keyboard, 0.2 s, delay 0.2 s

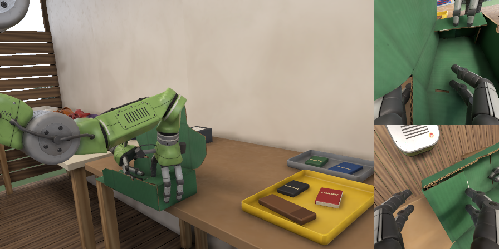R -85 341 816, -13 96 23, -36 -26 89, 107, tips 18 -58 146, 18 65 145, -18 69 144, -18 -58 147. L -171 369 1024, 75 49 -45, -60 20 -78, 56, tips 18 36 147, 18 -36 147, -18 -36 147, -18 36 147. Base. Camera 406, -1 20 98, 100 7 0

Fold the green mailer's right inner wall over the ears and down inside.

R> x15 L> x15
